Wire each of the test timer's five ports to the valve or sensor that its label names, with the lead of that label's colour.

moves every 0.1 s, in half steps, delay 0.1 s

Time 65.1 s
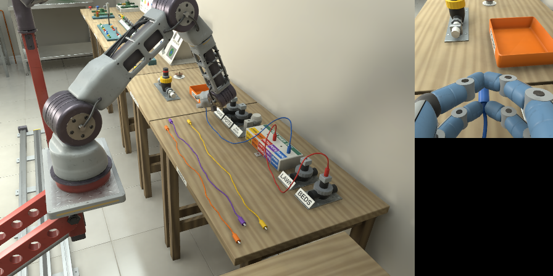C531 R501664607467556576591500540000t518496645i518505645m482508646r482491647e479554522

R525440497459464478500
R524444494462464477500
R525448490463462473500
R528452487464462471500
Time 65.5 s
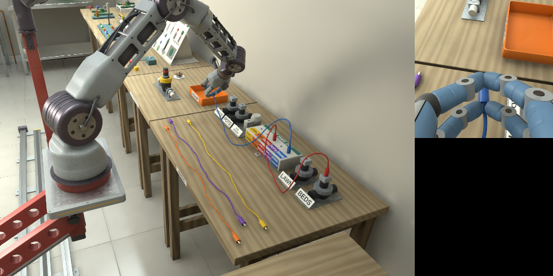C531 R506654605462577551580499560000t518496645i518505645m482508646r482491647e474549521

R532460482465464469500
R536466479468464466500
R536470478471464463500
R540476475474462462500
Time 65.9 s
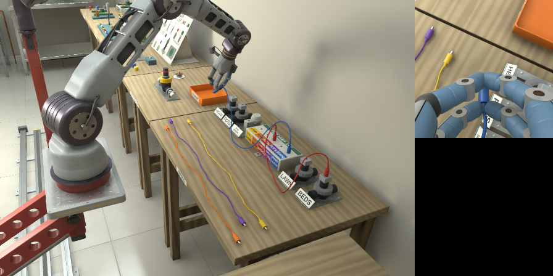C531 R514646600473594522561499579000t518496645i518505645m482508646r482491647e471549524

R543484471474462462500
R544490470477464459500
R547496467482464459500
R548502465484462458500
